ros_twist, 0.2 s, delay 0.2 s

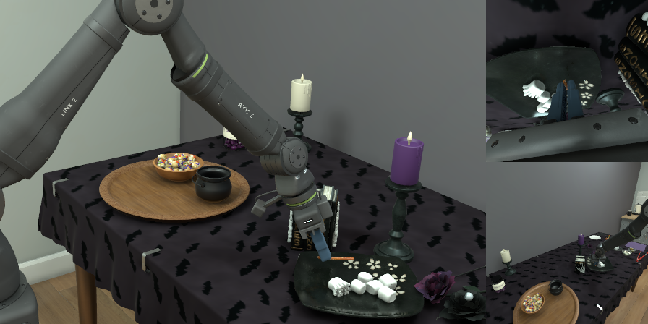R 644 -196 815, 33 -25 -91, 61 79 0, 5. Camera -260 -1036 1486, 59 72 -37, 79 -62 4

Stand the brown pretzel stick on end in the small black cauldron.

twist: {linear: {x: -0.092, y: 0.034, z: 0.153}, angular: {x: 0.25, y: 0.33, z: -0.12}}
gripper: {position: 0.005}
